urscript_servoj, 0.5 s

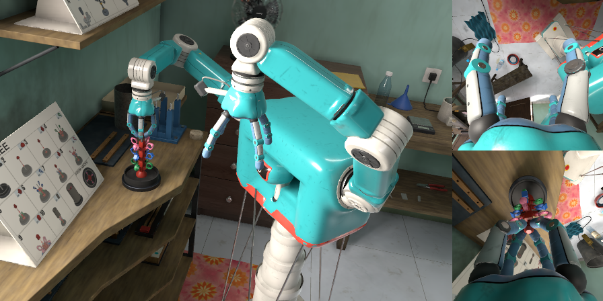R joints 106 91 -86 116 112 -89 -20, 396 -355 1003, 2 2 -100, 42 91 2, 11, tips 0 -11 123, 14 0 123, 0 13 123, -11 0 124. L joints 140 56 -92 70 -47 115 -41, 413 204 1260, 0 0 -100, 0 -100 0, 126, tips 0 73 123, 73 0 123, 0 -73 123, -73 0 123. Torso joints 353. Base. Camera 864 817 1679, -49 -72 -49, -85 51 10
servoj([1.8458, 1.5944, -1.5002, 2.0188, 1.9611, -1.5593, -0.3523]) # right
rq_move(232) # right
set_thumb([0.000, -0.011, 0.123]) # right
set_index([0.014, 0.000, 0.123]) # right
set_middle([0.000, 0.013, 0.123]) # right
set_ring([-0.011, 0.000, 0.124]) # right
servoj([2.4492, 0.9853, -1.5978, 1.2255, -0.8194, 2.0097, -0.7182]) # left
rq_move(0) # left
set_thumb([0.000, 0.073, 0.123]) # left
set_index([0.073, 0.000, 0.123]) # left
set_middle([0.000, -0.073, 0.123]) # left
set_ring([-0.073, 0.000, 0.123]) # left
set_torso([0.353])
set_base([0.000, 0.000, 0.0000])

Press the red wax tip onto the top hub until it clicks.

servoj([1.8791, 1.5968, -1.5631, 2.0323, 1.9552, -1.5251, -0.3538]) # right
rq_move(255) # right
set_thumb([0.000, -0.005, 0.120]) # right
set_index([0.005, 0.001, 0.118]) # right
set_middle([0.001, 0.004, 0.118]) # right
set_ring([-0.003, 0.001, 0.120]) # right
servoj([2.4516, 0.9833, -1.5974, 1.2198, -0.8194, 2.0136, -0.7197]) # left
set_torso([0.351])
